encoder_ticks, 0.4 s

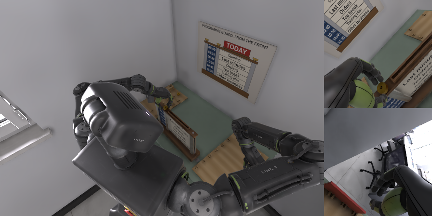R joints 102 45 -129 105 -82 104 -23, 334 -330 140, -38 5 -92, -32 -95 8, 13, tips 15 33 124, 24 61 125, 6 60 125, -10 40 66, -21 39 60. L joints 77 59 -71 128 69 -69 34, 425 155 256, 0 1 -100, -82 57 0, 26, tips 15 -26 124, 24 -67 125, 7 -68 125, -10 -40 59, -22 -40 54. Torso joints 427. Base. Camera -80 -245 939, 52 44 -73, 53 -84 -12
3210,2560,575,3242,1115,3232,1791,13,15,33,124,24,61,125,6,60,125,-10,40,66,-21,39,60,2922,2724,1242,3500,2832,1259,2438,26,15,-26,124,24,-67,125,7,-68,125,-10,-40,59,-22,-40,54,427,0,0,2048

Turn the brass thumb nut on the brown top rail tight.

3211,2560,575,3243,1115,3233,1791,13,15,33,124,24,61,125,6,61,126,-10,40,66,-21,39,60,2898,2531,1255,3533,2614,807,3078,19,15,-30,124,24,-63,125,7,-64,125,-10,-40,66,-21,-39,60,426,0,0,2048
